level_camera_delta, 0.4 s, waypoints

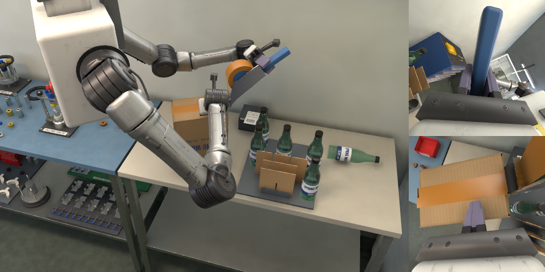R -3 863 1139, -12 73 67, 98 -1 18, 0. L 207 735 1223, 37 -14 -92, -57 -82 -10, 22. Base. Camera 2039, -2 66 75, 100 3 0

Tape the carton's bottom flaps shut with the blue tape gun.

R499512499498500500500 L498518500500500500479 B500500500
